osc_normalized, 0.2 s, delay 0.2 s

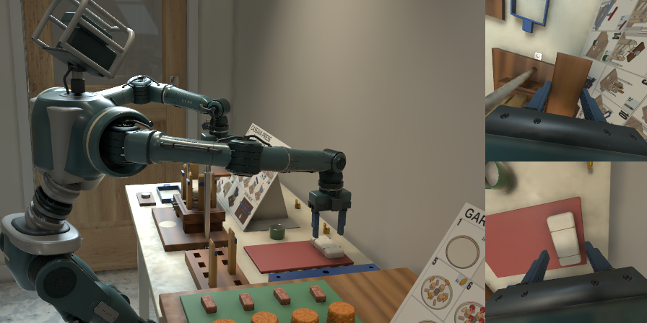R 551 -482 69, 1 -1 -100, 94 -34 1, 68. L 505 -6 151, 0 1 -100, 95 -32 0, 55. Base. Camera -561 -1476 658, 60 76 -26, 79 -62 3

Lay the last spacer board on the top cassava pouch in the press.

[0.000, 0.000, 0.000, 0.000, 0.000, 0.000, -0.23, -0.170, -0.165, 0.163, 0.000, -0.002, -0.021, 0.18, 0.000, 0.000, 0.000]
